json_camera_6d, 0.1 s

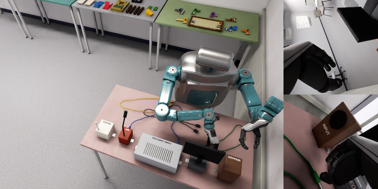R 435 336 1306, -6 78 62, 26 61 -75, 27, tips 15 26 125, 21 68 126, 4 68 126. L 514 244 973, 1 100 2, 100 -1 0, 30, tips 15 -24 124, 21 -69 126, 4 -69 125. Base. Camera 1286, -1 -63 -77
{"right": {"position": [0.435, 0.336, 1.306], "rotation": [0.965, -0.112, 0.237, 0.255, 0.613, -0.748], "gripper": 0.027, "thumb": [0.015, 0.026, 0.125], "index": [0.021, 0.068, 0.126], "middle": [0.004, 0.068, 0.126]}, "left": {"position": [0.514, 0.244, 0.973], "rotation": [0.005, -0.017, 1.000, 1.000, -0.013, -0.005], "gripper": 0.030, "thumb": [0.015, -0.024, 0.124], "index": [0.021, -0.069, 0.126], "middle": [0.004, -0.069, 0.125]}, "base": [0.000, 0.000, 0.000]}

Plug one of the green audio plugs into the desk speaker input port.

{"right": {"position": [0.420, 0.333, 1.303], "rotation": [0.966, -0.097, 0.238, 0.248, 0.586, -0.771], "gripper": 0.027, "thumb": [0.015, 0.025, 0.125], "index": [0.021, 0.068, 0.126], "middle": [0.004, 0.068, 0.126]}, "left": {"position": [0.514, 0.244, 0.974], "rotation": [0.005, -0.017, 1.000, 1.000, -0.014, -0.005], "gripper": 0.030, "thumb": [0.015, -0.024, 0.125], "index": [0.021, -0.069, 0.126], "middle": [0.004, -0.069, 0.125]}, "base": [0.000, 0.000, 0.000]}
